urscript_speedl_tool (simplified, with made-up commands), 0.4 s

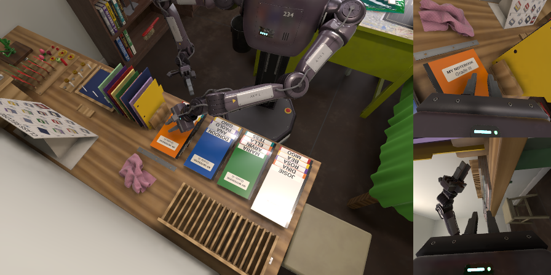R -148 923 703, 26 0 -97, 0 100 0, 19. L -228 865 474, -72 69 -2, -37 -36 85, 24. Base. Camera 950, -7 90 43, 100 8 0

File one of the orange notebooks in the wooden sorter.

right: speedl(in_tool([0.000, 0.000, 0.009, 0.00, 0.00, 0.00]), a=5)
right: rq_move(210)
left: speedl(in_tool([-0.027, -0.012, 0.023, 0.00, 0.00, 0.00]), a=5)
left: rq_move(199)
set_base([0.000, 0.000, 0.000])
